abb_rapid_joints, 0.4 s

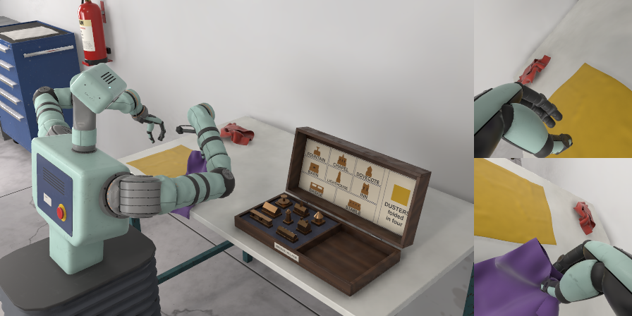R joints 82 12 -39 79 84 -110 59, 543 95 132, -9 -8 -99, 74 66 -12, 0, tips 14 39 103, 18 48 106, 3 44 104. L joints 66 97 -52 121 90 -69 71, 500 335 139, 0 0 -100, -100 1 0, 20, tips 13 -23 104, 18 -55 105, 3 -56 105. Torso joints 202. Base. Camera -497 -1288 953, 59 68 -43, 75 -66 -3
T_ROB_R: MoveAbsJ [82.0,12.1,-39.4,79.1,83.5,-109.9,59.2], vmax, fine, tool0;
T_ROB_R: g_MoveTo 0.0;
T_ROB_R: Set_thumb [14.3,38.8,103.1];
T_ROB_R: Set_index [18.1,48.4,106.0];
T_ROB_R: Set_middle [3.4,43.6,104.4];
T_ROB_L: MoveAbsJ [65.9,96.8,-52.4,121.5,90.5,-69.4,70.5], vmax, fine, tool0;
T_ROB_L: g_MoveTo 20.2;
T_ROB_L: Set_thumb [13.2,-22.8,104.4];
T_ROB_L: Set_index [17.8,-55.4,105.4];
T_ROB_L: Set_middle [3.4,-55.8,105.1];
Set_torso [202.1];
Set_base [0.0,0.0,0.0];

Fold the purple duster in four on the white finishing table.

T_ROB_R: MoveAbsJ [83.7,12.5,-43.4,72.6,81.0,-103.0,57.6], vmax, fine, tool0;
T_ROB_R: Set_thumb [14.1,45.5,100.6];
T_ROB_R: Set_index [17.1,38.3,102.2];
T_ROB_R: Set_middle [4.1,41.8,104.0];
T_ROB_L: MoveAbsJ [66.0,97.0,-52.3,121.6,90.7,-69.5,70.5], vmax, fine, tool0;
T_ROB_L: g_MoveTo 19.9;
T_ROB_L: Set_thumb [13.0,-22.6,104.4];
T_ROB_L: Set_index [17.8,-55.6,104.7];
T_ROB_L: Set_middle [3.4,-56.2,105.1];
Set_torso [201.2];
